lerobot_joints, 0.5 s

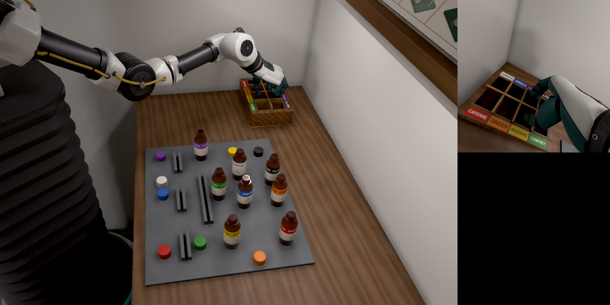R joints 45 4 48 -14 -55 44, 686 -308 82, 15 13 -98, 79 -61 4, 41, tips 15 19 124, 24 75 125, 6 76 125, -10 40 61, -22 41 55. Torso joints 446. Base. Camera -144 -911 735, 55 50 -67, 70 -72 3
{"j1.pos": 44.6, "j2.pos": 3.9, "j3.pos": 48.2, "j4.pos": -14.1, "j5.pos": -55.1, "j6.pos": 43.6, "grip.pos": 43, "thumb_x.pos": 15.1, "thumb_y.pos": 19.2, "thumb_z.pos": 124.0, "index_x.pos": 24.0, "index_y.pos": 75.0, "index_z.pos": 125.1, "middle_x.pos": 5.8, "middle_y.pos": 75.8, "middle_z.pos": 124.8, "ring_x.pos": -10.1, "ring_y.pos": 40.1, "ring_z.pos": 60.7, "little_x.pos": -22.0, "little_y.pos": 40.5, "little_z.pos": 54.5, "t1.pos": 446.5, "forward.pos": 0.0, "left.pos": 0.0, "turn_left.pos": 0.0}

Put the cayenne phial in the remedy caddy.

{"j1.pos": 46.0, "j2.pos": 4.2, "j3.pos": 57.2, "j4.pos": -12.4, "j5.pos": -65.1, "j6.pos": 40.6, "grip.pos": 44, "thumb_x.pos": 15.3, "thumb_y.pos": 18.1, "thumb_z.pos": 123.8, "index_x.pos": 24.3, "index_y.pos": 75.6, "index_z.pos": 125.3, "middle_x.pos": 5.8, "middle_y.pos": 76.4, "middle_z.pos": 125.0, "ring_x.pos": -10.1, "ring_y.pos": 40.1, "ring_z.pos": 64.7, "little_x.pos": -21.7, "little_y.pos": 40.1, "little_z.pos": 58.7, "t1.pos": 446.5, "forward.pos": 0.2, "left.pos": 0.0, "turn_left.pos": 0.0}
